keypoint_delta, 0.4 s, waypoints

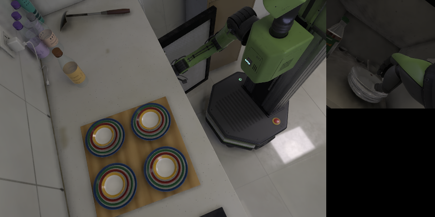R -193 1132 630, -56 78 -28, -69 -63 -35, 26, tips 15 25 124, 24 66 125, 6 66 125, -10 40 66. Base. Camera 1254, -10 90 42, 99 11 0

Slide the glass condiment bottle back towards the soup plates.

R500500501498497497504503500t500503500i500500501m500500500r500500500 B500500505
